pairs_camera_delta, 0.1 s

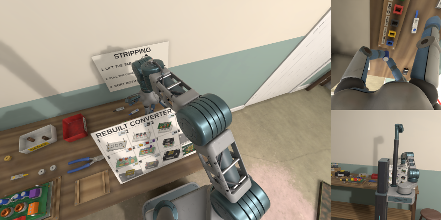R -71 -5 694, 2 55 83, 25 -81 53, 12, tips 0 -16 156, 117 0 144, 0 15 156, -117 0 144. Base. Head 70 58. Camera 696, 0 -53 -85

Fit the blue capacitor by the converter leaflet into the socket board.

position x=-55 y=+5 z=-14 rotation rx=+0.5 ry=-7.9 rz=-10.7 grip=-12 thumb thumb_x=+0 thumb_y=+9 thumb_z=-4 index index_x=+1 index_y=+0 index_z=+0 middle middle_x=+0 middle_y=-15 middle_z=-8 ring ring_x=-1 ring_y=+0 ring_z=+0 | base forward=+0 left=+0 turn_left=+0.0 | head pan=-0.1 tilt=+0.0
